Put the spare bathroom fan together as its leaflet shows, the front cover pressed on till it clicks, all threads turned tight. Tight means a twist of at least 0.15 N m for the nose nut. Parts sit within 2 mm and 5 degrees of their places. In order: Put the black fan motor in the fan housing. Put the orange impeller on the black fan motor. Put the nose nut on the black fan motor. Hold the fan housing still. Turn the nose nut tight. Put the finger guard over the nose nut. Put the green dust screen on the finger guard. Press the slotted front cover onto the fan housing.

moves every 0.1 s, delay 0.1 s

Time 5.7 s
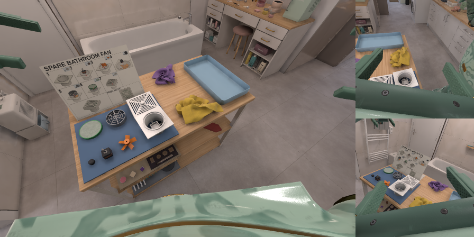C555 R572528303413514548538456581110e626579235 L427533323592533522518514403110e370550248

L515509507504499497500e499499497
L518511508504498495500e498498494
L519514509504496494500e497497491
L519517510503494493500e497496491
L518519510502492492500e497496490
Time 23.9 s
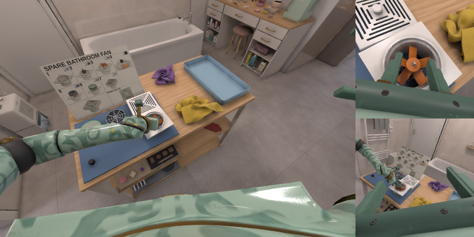C555 R572528303413514548538456581110e626579235 L474632345515571569598498481043e402576278

L483494485488478483500
L477503483485471479500
L474508481483467478500
L473510480483465479500
L474510480483463480500
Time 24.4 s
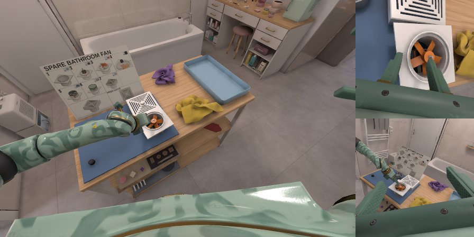C555 R572528303413514548538456581110e626579235 L463632337511583555589467532043e395576272

L474510480483461482500
L473509480483460484500
L473509480484460486500
L473509480485459488500
L473509480485458490500
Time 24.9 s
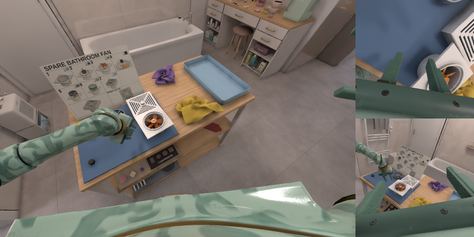C555 R572528303413514548538456581110e626579235 L448637326506594533531467589043e389577264

L474509481485458492500
L474509481486457494500
L473508480486456496500
L471508478488460498500
L468507477490466499500
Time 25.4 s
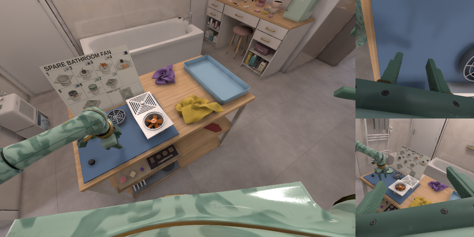C555 R572528303413514548538456581110e626579235 L434642316501600509453492588043e385575259

L463507475492476500500
L458506472495485500500
L456505471
L457505472
L468504479
